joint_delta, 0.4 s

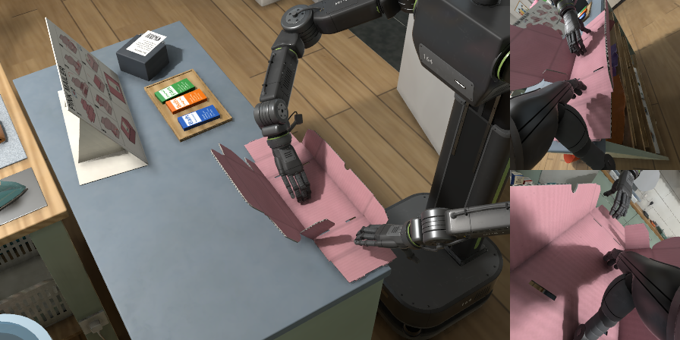R joints 63 36 -83 83 100 -50 -54, 516 -77 858, 2 3 -100, 6 100 3, 81, tips 13 -31 89, 18 110 90, 4 109 92, -11 111 88, -26 106 69. L joints 88 66 -119 108 103 -27 -37, 450 234 877, 1 0 -100, -45 89 0, 81, tips 13 31 88, 18 -111 89, 4 -110 91, -10 -111 87, -26 -105 70. Torso joints 758. Base. Camera 1077 806 2089, -30 -59 -75, -87 50 -5

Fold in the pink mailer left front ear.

R496489491482494495497500t500504504i500501500m500491505r501501500l500500500 L478668468705042512989500t500500501m500500501r500500500l500500500 T499 B500500500
